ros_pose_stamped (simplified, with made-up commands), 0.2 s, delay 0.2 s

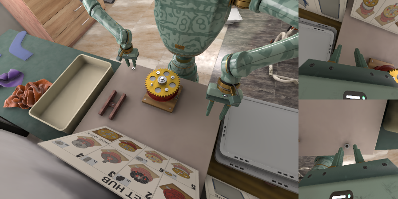R 323 -251 42, 1 1 -100, 20 -98 0, 30. L 536 279 186, 43 4 -90, 9 -100 0, 40. Base. Camera 842 193 755, -41 -28 -87, -43 90 -9
right_pose: {position: {x: 0.3227, y: -0.2511, z: 0.0420}, orientation: {x: -0.995, y: -0.102, z: -0.004, w: 0.003}}
right_gripper: {position: 0.0303}
left_pose: {position: {x: 0.5355, y: 0.2793, z: 0.1861}, orientation: {x: -0.974, y: -0.042, z: -0.221, w: 0.011}}
left_gripper: {position: 0.0401}
base: {forward: 0.0000, left: 0.0000, turn_left: 0.000}

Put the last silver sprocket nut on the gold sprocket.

right_pose: {position: {x: 0.3216, y: -0.2487, z: 0.0322}, orientation: {x: -0.990, y: -0.141, z: -0.003, w: -0.003}}
left_pose: {position: {x: 0.5354, y: 0.2790, z: 0.1861}, orientation: {x: -0.974, y: -0.040, z: -0.221, w: 0.011}}
base: {forward: 0.0001, left: -0.0001, turn_left: 0.000}
